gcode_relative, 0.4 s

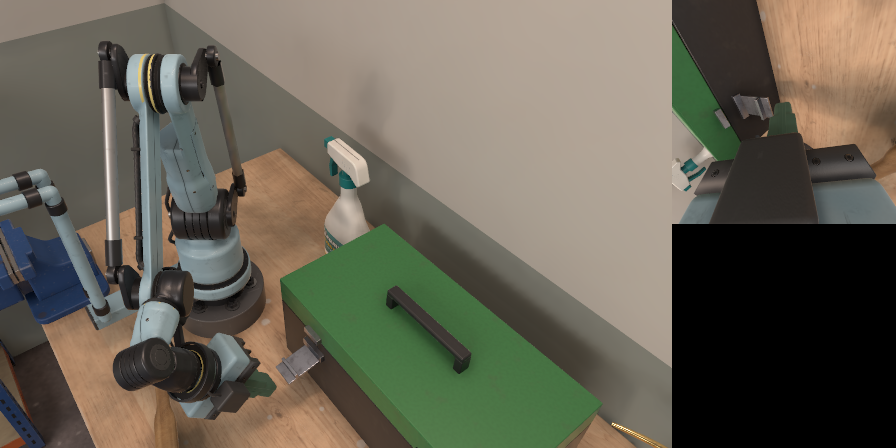R 238 -49 87, 0 62 -78, 0 -78 -62, 0. Camera 640 -220 771, -60 44 -67, 60 80 0

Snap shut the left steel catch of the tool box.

G91 G1 X0.0 Y7.6 Z-11.1 A0.0 B0.0 C0.0 S0.1
